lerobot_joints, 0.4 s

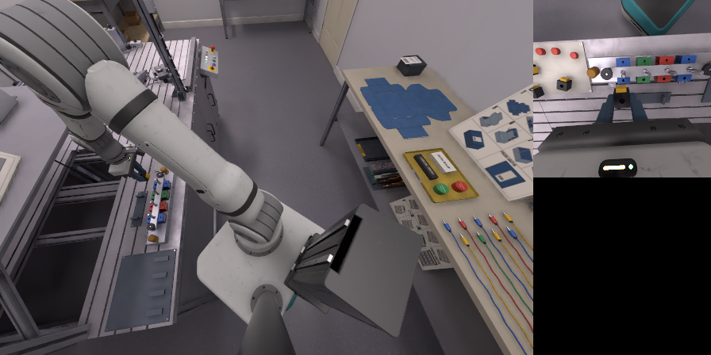R joints -11 31 109 0 40 -34, 560 92 132, 1 0 -100, -71 71 0, 27. Torso joints 517. Base. Camera -38 96 734, 28 -40 -87, -82 -57 0
{"j1.pos": -10.5, "j2.pos": 31.0, "j3.pos": 108.8, "j4.pos": -0.1, "j5.pos": 39.9, "j6.pos": -34.4, "grip.pos": 25, "t1.pos": 516.5, "forward.pos": 0.0, "left.pos": 0.0, "turn_left.pos": 0.0}

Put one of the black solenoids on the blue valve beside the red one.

{"j1.pos": -20.2, "j2.pos": 22.5, "j3.pos": 120.4, "j4.pos": -0.2, "j5.pos": 37.1, "j6.pos": -23.4, "grip.pos": 0, "t1.pos": 516.5, "forward.pos": -0.2, "left.pos": 0.0, "turn_left.pos": 0.0}
